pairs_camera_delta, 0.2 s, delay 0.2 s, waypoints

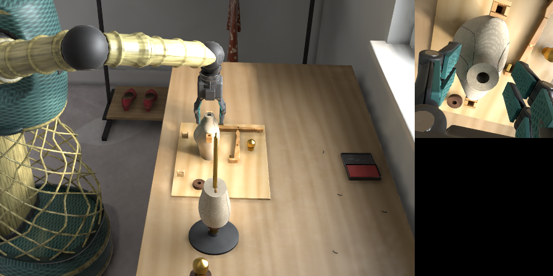R 8 -73 1907, -1 81 59, 100 1 -1, 65. Base. Camera 1220, 1 -81 -58

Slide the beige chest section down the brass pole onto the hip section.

position x=-1 y=-1 z=-1 rotation rx=-0.4 ry=+0.4 rz=-0.2 grip=-40 | base forward=+0 left=+0 turn_left=+0.0
